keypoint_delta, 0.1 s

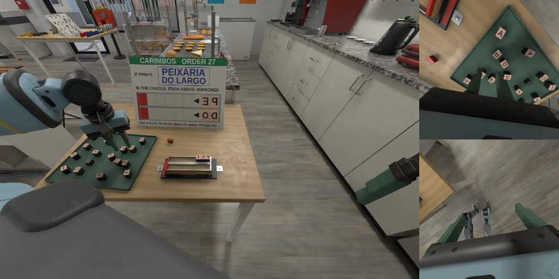R 308 226 70, 0 100 0, 91 0 -41, 110. L -307 362 330, 1 100 1, -91 1 -40, 30. Base. Camera 440, 0 71 70, 100 0 0

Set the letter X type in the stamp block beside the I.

R500500500 L436500508493499513500501487 B500500500
